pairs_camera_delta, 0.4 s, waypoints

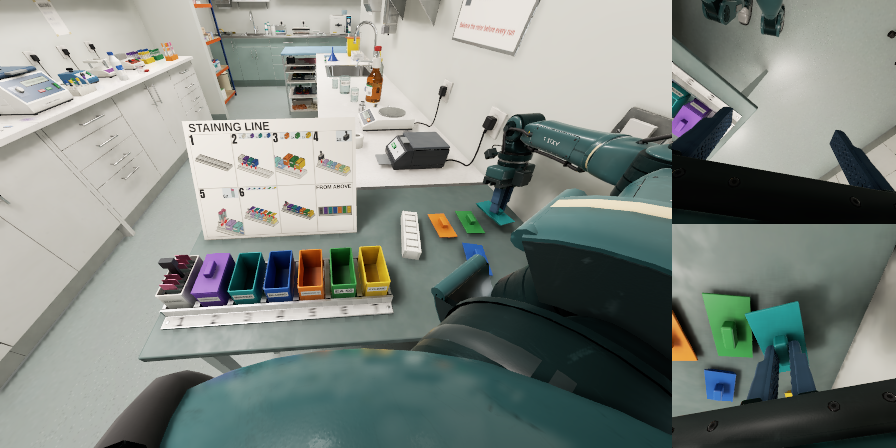R 457 -46 633, 6 87 49, 95 -20 25, 13. L -359 136 134, 0 71 70, -82 40 -40, 110. Base. Head -34 45. Camera 467, 0 -71 -70

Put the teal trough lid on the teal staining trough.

R: position x=-107 y=+3 z=-26 rotation rx=+3.9 ry=-22.8 rz=-12.8 grip=-4 | L: position x=+0 y=+0 z=+0
